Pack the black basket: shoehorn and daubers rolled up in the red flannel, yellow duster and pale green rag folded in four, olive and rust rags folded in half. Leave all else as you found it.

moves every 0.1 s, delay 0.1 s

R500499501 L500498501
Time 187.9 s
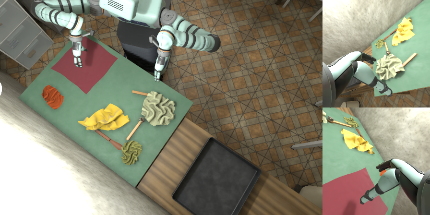C576 R387768383500600500474500403081t513490603i518589604m503590605e333745445 L492756357500600500526500597081t513510603i518411604m503410605e561750395

B500502495
B501507482
B503513465
B505518451
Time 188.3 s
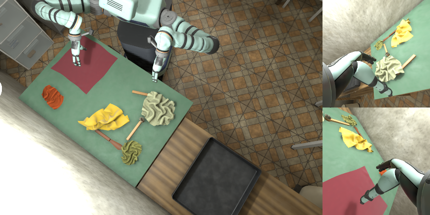C576 R383768387500600500469500405081t513490603i518589604m503590605e333745451 L487756355500600500531500595081t513510603i518411604m503410605e558750388

B506522441
B506524436
B506524436
B506522441
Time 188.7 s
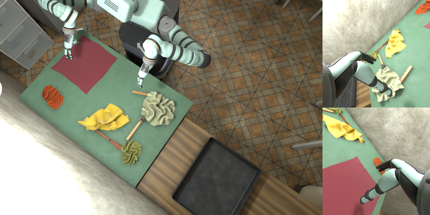C576 R372768398500600501451500413081t513490603i518589604m503590605e335745471 L468756347500600500549500587081t513510603i518411604m503410605e544750367

B505518451
B503512465
B501506482
hold
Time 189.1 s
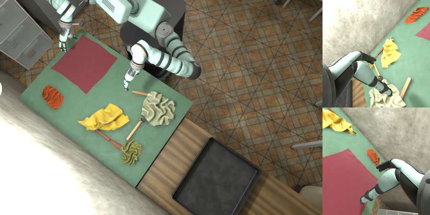C576 R367768406500600501442501418081t513490603i518589604m503590605e337745483 L456756345500600500558500581081t513510603i518411604m503410605e534749356

hold
hold
hold
R496499503 L495503492t500497501i500503501m500504500
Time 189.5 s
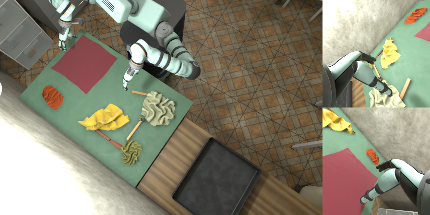C576 R367768406500600501442500418081t513490603i518589604m503590605e337745483 L456756345500600500558500581081t513510603i518411604m503410605e534750356

R491498505 L489506483t500491501i500509501m500509500
R488499506 L484509477t500488501i500511501m500512500
R486499507 L480511473t500488500i500512500m500512500
R484499508 L479513469t500489500i500511500m500512500
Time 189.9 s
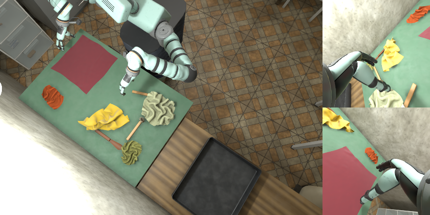C576 R362768408500600500442500418081t513490603i518589604m503590605e337746488 L450760335500600501558499581064t513499605i518423606m503422605e528754352

R484499509 L478514467t500489500i500511500m500511500
R484499509 L478514467t500490500i500505500m500504500
R483499509 L478514467t500498500i500500499m500501500
R483498508 L478514467t500498500i500503500m500502500
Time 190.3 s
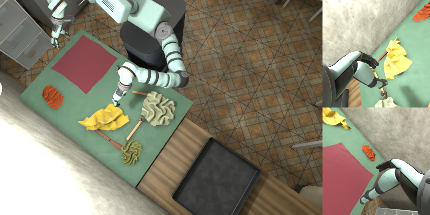C576 R354769411500600500442501418081t513490603i518589604m503590605e337747495 L440767320501600501558499581044t513488605i518431605m504431605e517760348

R484499508 L478514467t501486498i500511499m500507499
R485499508 L478513467t500499500i500502500m500502500e466518494
R485499508 L478514467
R486499508 L478515467499499501500
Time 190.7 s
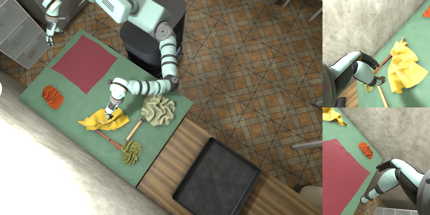C576 R347769415500600500442501418081t513490603i518589604m503590605e337748501 L430774305501600501558498581037t513485604i518435605m504434605e504766345

R486499508499499500500 L478515468
R482499509 L479518469
R479500511 L481521471
R477500512 L483523475
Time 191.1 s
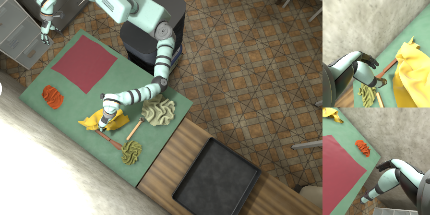C576 R339769418501600500443500418081t513490603i518589604m503590605e338749508 L420782290500600502558498582042t513487605i518434605m504433605e490769346

R476500512 L486524479
R479499511 L489523484
R482500510 L491522487
R486500508 L493519489
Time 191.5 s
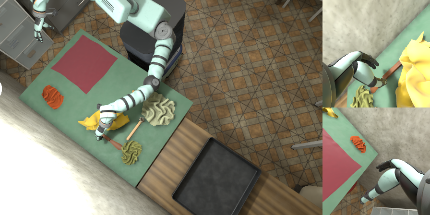C576 R329770423501600499443500418081t513490603i518589604m503590605e340750514 L414793282500600501558499582042t513488605i518434605m504433605e481771348

R489499507 L495514492
R494499504 L498507496
hold
R501498501 L502498502499500500500
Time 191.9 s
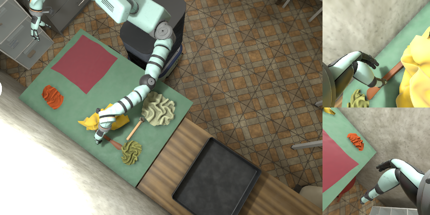C576 R325770425501600499443500418081t513490603i518589604m503590605e341750515 L413798279500600501557499582042t513488605i518434605m504433605e477772349

L502498502
hold
hold
R502498500
R502497501 L502497503
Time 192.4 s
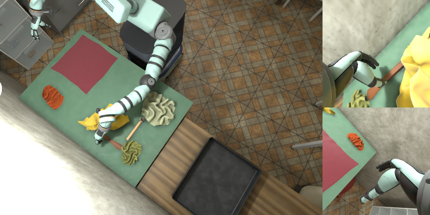C576 R325770425501600500443500418081t513490603i518589604m503590605e341750515 L413798279500600500557500582042t513488605i518434605m504433605e477772349

hold
R502497501
hold
R501498500
L502501502
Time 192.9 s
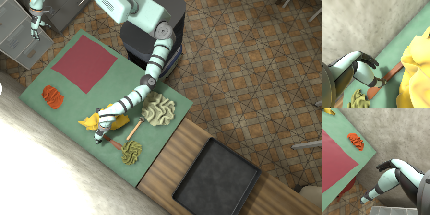C576 R326770425500600500443500418081t513490603i518589604m503590605e341750515 L413797280500600500557500582042t513488605i518434605m504433605e478772349

L502511502
L502519502
L502521502
L502518502
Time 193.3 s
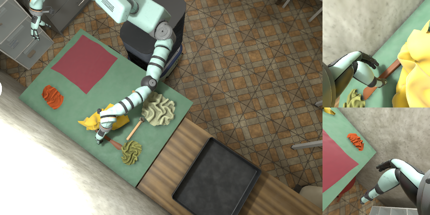C576 R326770425501600500443500418081t513490603i518589604m503590605e341750515 L413805280500600500557500582042t513488605i518434605m504433605e479776348

L501513502
L501509502
L502504502
hold
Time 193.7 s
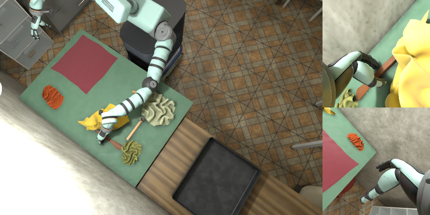C576 R326770425500600500443500418081t513490603i518589604m503590605e341750515 L413810280500600500557500582042t513488605i518434605m504433605e480779348

hold
L501500502
L501501501
hold
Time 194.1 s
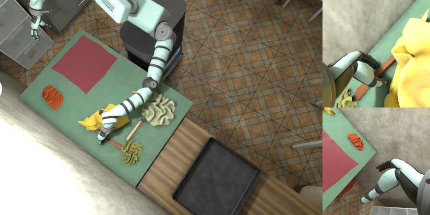C576 R326770425500600500443500418081t513490603i518589604m503590605e341750515 L413810280500600500557500582042t513488605i518434605m504433605e480779348

L502499502
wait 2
Lm500501500
hold
Lt500496500i500505500m500505500
L502497501t500495500
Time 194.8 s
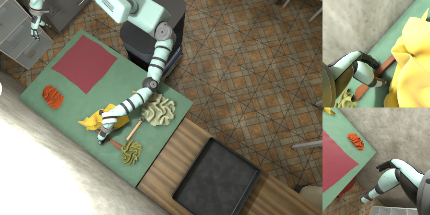C576 R326770425500600500443500418081t513490603i518589604m503590605e341750515 L413810280500600500557500582042t513487605i518434605m504433605e480779348

Li500505500m500505500
Lt500495500i500505500m500505500
L501498502t500496500i500504500m500505500
Lt500496500i500504500m500505500
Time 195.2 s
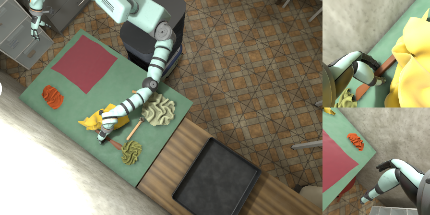C576 R326770425500600500443500418081t513490603i518589604m503590605e341750515 L413810280500600500557500582029t513482605i518440605m504440605e480779348

Lt500495500i500504500m500505500
Lt500495500i500504500m500505500
Lt500495500i500504500m500505500
Lt500495500i500504500m500505500
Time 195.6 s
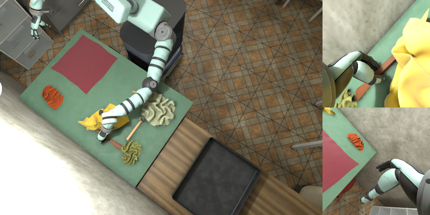C576 R326770425500600500443500418081t513490603i518589604m503590605e341750515 L413810280500600500557500582019t513477605i518445605m504446605e480779348

Lt500495500i500504500m500505500
Lt500500499i500505500m500500499
Lt500492498i500504499m500503499
Lt501483495i500508497m500505498
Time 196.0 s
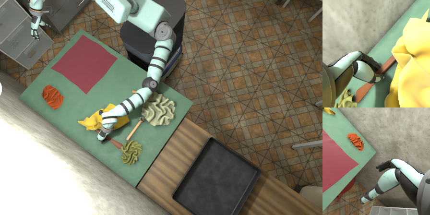C576 R326770425500600500443500418081t513490603i518589604m503590605e341750515 L413810280500600500557500582015t513476605i518448606m504448605e480779348

Lt502477491i499511495m500507497
L501495501t502479492
L500490499t502479492i499513495m500508496
L498483499
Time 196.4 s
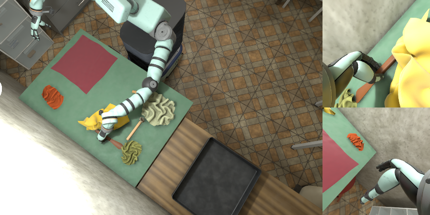C576 R326770425500600500443500418081t513490603i518589604m503590605e341750515 L412809280500600500557500582012t513473604i517448605m503448605e479778349

L497476501
L497470506
L498465511
L496466518
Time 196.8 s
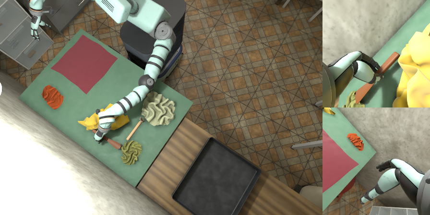C576 R326770425500600500443500418081t513490603i518589604m503590605e341750515 L410798280500600500558500582012t513473604i517448605m503448605e475771350

L492471527
L488479534e503498499
L485489537e502502500
L483497539e499505500
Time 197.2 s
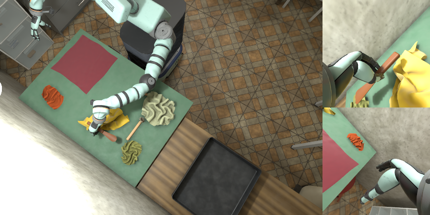C576 R326770425500600500443500418081t513490603i518589604m503590605e341750515 L406788292500600499557501582012t513473604i517448605m503448605e478770349

L482500540e496507502
L483500540
L482500541
L482500540
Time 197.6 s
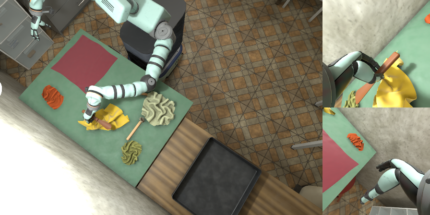C576 R326770425501600500443500418081t513490603i518589604m503590605e341750515 L397788309500600499557501582012t513473604i517448605m503448605e477773349

L482500540
L483500540t500480492m501508497
L483499539
L483499539
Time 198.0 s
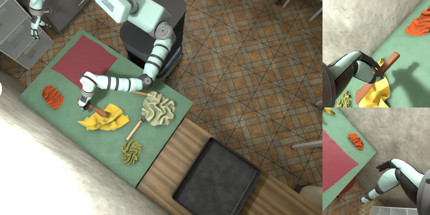C576 R326770425501600500443500418081t513490603i518589604m503590605e341750515 L389788326500600499557500582012t513473604i517448605m503448605e471773352

L483500539
L483499539
L483499539
L483499539
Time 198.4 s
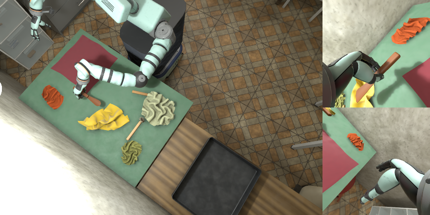C576 R326770425500600500443500418081t513490603i518589604m503590605e341750515 L381789344500600500557500582012t512473604i517448605m503448605e463772356

L483499539
L483499539
L483499539
L483502539
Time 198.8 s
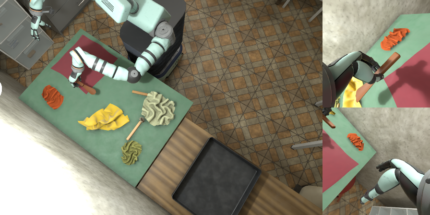C576 R326770425500600500443500418081t513490603i518589604m503590605e341750515 L372789361500600500557500582012t512473604i517448605m503448605e453769363

L484505538
L486509535
L489513531
L491515527
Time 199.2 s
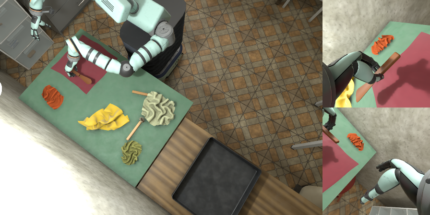C576 R326770425500600500443500418081t513490603i518589604m503590605e341750515 L365793377500600500557500582012t512473604i517448605m503448605e445770371

L493515523
L494514519t502480493
L496512516
L498508511
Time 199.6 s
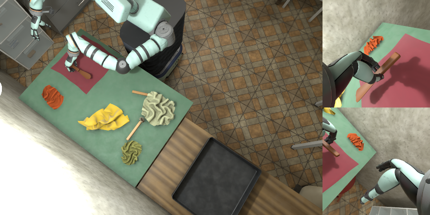C576 R326770425500600500443500418081t513490603i518589604m503590605e341750515 L361800386500600500557500582012t512473604i517448605m503448605e441773375

L500503506
hold
hold
hold
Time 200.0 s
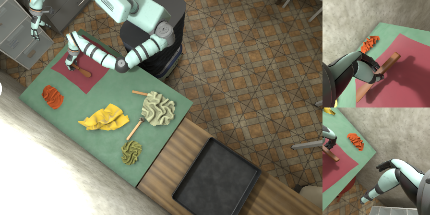C576 R326770425501600500443500418081t513490603i518589604m503590605e341750515 L360802388500600500557500582013t513473604i517448605m503448605e441773376

hold
hold
L502498499
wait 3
L502504500
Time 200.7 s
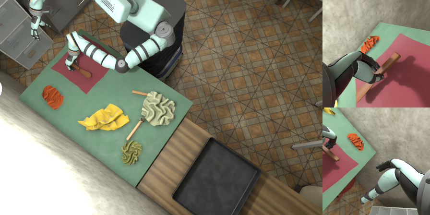C576 R326770425501600500443500418081t513490603i518589604m503590605e341750515 L360802388500600500557500582013t513473604i517448605m503448605e441773376

L502510500
L502510500
L502509501
L502507501
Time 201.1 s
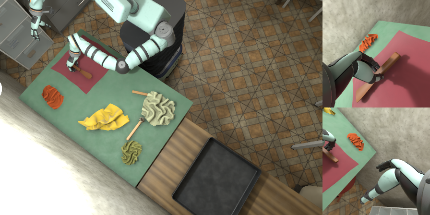C576 R326770425501600500443500418081t513490603i518589604m503590605e341750515 L361807388500600500557500582013t513473604i517448605m503448605e441776376

L501505500
L501502500
hold
hold
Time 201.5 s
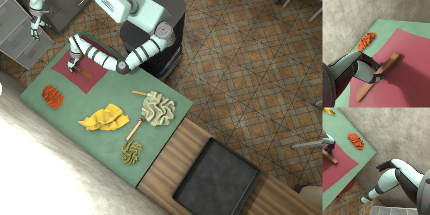C576 R326770425500600500443500418081t513490603i518589604m503590605e341750515 L360809388500600500557500582013t513473604i517448605m503448605e442778376

Lt502485495i500510497m500507498
Lt501495499i500503499m500502499
Lt500501500i500499500m500499500
Li500499500m500498500
Lt499501500i500498500m500498500
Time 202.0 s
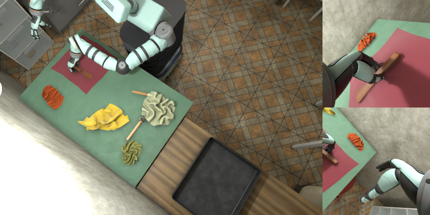C576 R326770425501600500443500418081t513490603i518589604m503590605e341750515 L360809388500600500557500582016t513475605i518447605m503447606e442778376

Lt500502500i500498500m500498500
Lt500506500i500494500m500495500
Lt500510500i500490500m500491500
Lt500508500i500493500
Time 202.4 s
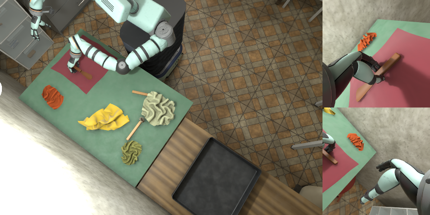C576 R326770425500600500443500418081t513490603i518589604m503590605e341750515 L360809388500600500557500582027t513480605i518441605m503441606e442777376

Li500496500
hold
hold
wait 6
L502491500
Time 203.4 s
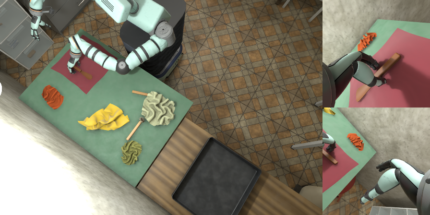C576 R326770425501600500443500418081t513490603i518589604m503590605e341750515 L360809388500600500557500582036t512485605i518437605m503437606e442777376

L502484500
L502482500
L502484500
L502489500
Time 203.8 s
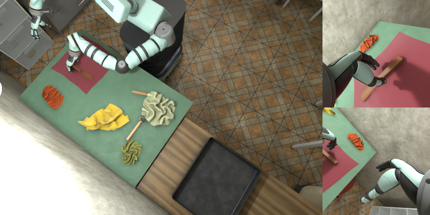C576 R326770425500600500443500418081t513490603i518589604m503590605e341750515 L361803388500600500557500582036t512485605i518437605m503437606e441774376

hold
hold
hold
L505489495t500502500i500498500m500498500
L510480490
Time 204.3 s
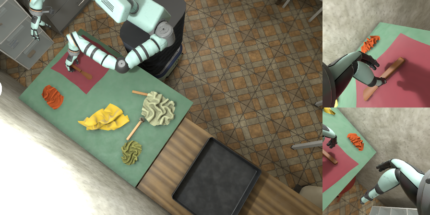C576 R326770425501600500443500418081t513490603i518589604m503590605e341750515 L361802387500600500558500582036t512485605i518437605m503437606e442772375

L516476485i500498500
L521476481500502500500
L525481477500507500500
L528489475500513500500
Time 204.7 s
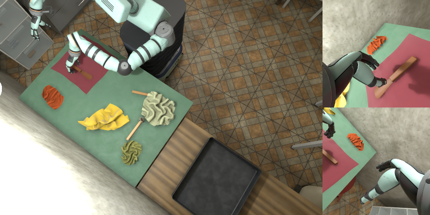C576 R326770425501600499443500418081t513490603i518589604m503590605e341750515 L368792380500600500560500580039t512487605i518435605m503435606e449769366

L531494473500516500500
L533496471500516499500
L533497471500516499500
L533497471500517499500
